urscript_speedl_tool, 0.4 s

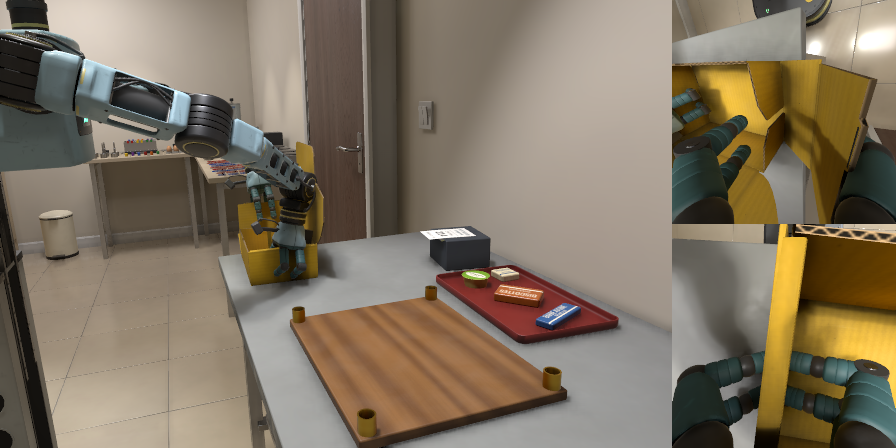R -139 397 1102, -21 97 -14, -40 5 92, 3, tips 19 -11 107, 19 8 105, -19 4 104, -19 -17 108. L -205 311 1363, 18 91 -36, -20 40 89, 75, tips 19 46 130, 19 -46 131, -19 -46 131, -19 47 131. Base. Camera 401, -1 24 97, 100 4 0

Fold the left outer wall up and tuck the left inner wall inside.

speedl(in_tool([0.000, 0.000, 0.000, 0.00, 0.00, 0.00]), a=5) # right
rq_move(255) # right
set_thumb([0.000, 0.000, 0.000]) # right
set_index([0.000, 0.000, 0.000]) # right
set_middle([0.000, 0.000, 0.000]) # right
set_ring([0.000, 0.000, 0.000]) # right
speedl(in_tool([-0.004, -0.123, 0.021, -0.58, -0.07, 0.02]), a=5) # left
rq_move(84) # left
set_thumb([0.000, 0.000, 0.000]) # left
set_index([0.000, 0.000, 0.000]) # left
set_middle([0.000, 0.000, 0.000]) # left
set_ring([0.000, 0.000, 0.000]) # left
set_base([0.000, 0.000, 0.000])
